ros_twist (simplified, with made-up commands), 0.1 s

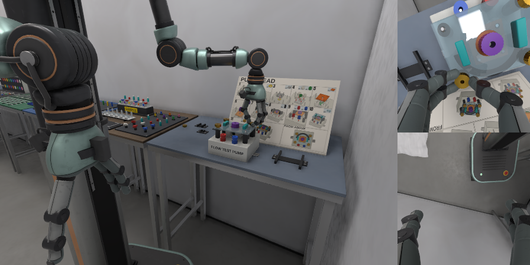R 182 -290 137, 0 0 -100, 0 100 0, 126, tips 0 -75 146, 12 74 147, -12 74 147. L 430 300 120, -1 0 -100, -77 64 0, 13, tips 0 16 145, 12 -15 146, -12 -15 145. Base. Camera 412 -512 374, -22 91 -35, 97 23 -2

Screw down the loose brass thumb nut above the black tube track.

right_twist: {linear: {x: 0.000, y: 0.000, z: 0.000}, angular: {x: 0.00, y: 0.00, z: 0.00}}
right_gripper: {position: 0.126}
right_thumb: {thumb_x: 0.000, thumb_y: 0.000, thumb_z: 0.000}
right_index: {index_x: 0.000, index_y: 0.000, index_z: 0.000}
right_middle: {middle_x: 0.000, middle_y: 0.000, middle_z: 0.000}
left_twist: {linear: {x: 0.000, y: 0.000, z: 0.000}, angular: {x: -0.01, y: -0.04, z: -1.63}}
left_gripper: {position: 0.000}
left_thumb: {thumb_x: 0.000, thumb_y: 0.065, thumb_z: 0.025}
left_index: {index_x: 0.000, index_y: -0.054, index_z: 0.019}
left_middle: {middle_x: 0.000, middle_y: -0.044, middle_z: 0.014}
cmd_vel: {linear: {x: 0.000, y: 0.000}, angular: {z: 0.00}}
